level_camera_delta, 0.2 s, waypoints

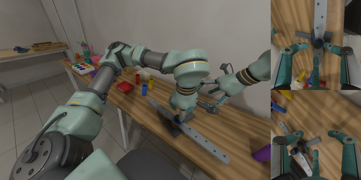R 353 302 358, -24 87 44, 80 44 -42, 76, tips 0 -46 147, 40 23 147, -40 23 147. L 204 327 269, 25 96 14, -36 23 -90, 50, tips 0 33 147, 29 -17 147, -29 -17 147. Base. Camera 1313, 0 60 80, 100 0 0

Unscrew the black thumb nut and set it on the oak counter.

R500500499500500500501t500499500i500500500m500500500 L500500499500500500501t500500500i500500500m500500500 B506509500
